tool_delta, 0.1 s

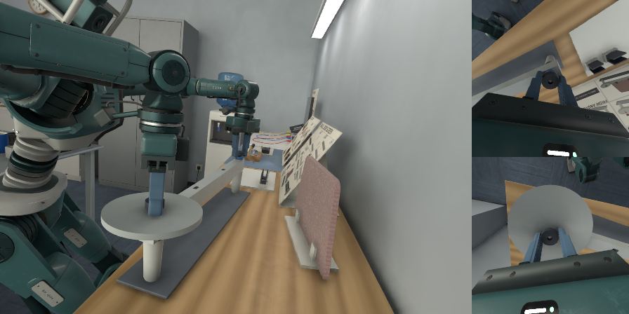R -112 187 418, -1 100 0, -24 0 97, 32. L 34 187 895, 0 100 0, 82 0 58, 31. Base. Camera 337, 2 22 97, 99 -11 0

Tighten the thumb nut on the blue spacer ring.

R500501500500500498469 L500501500500500498470 B500500500
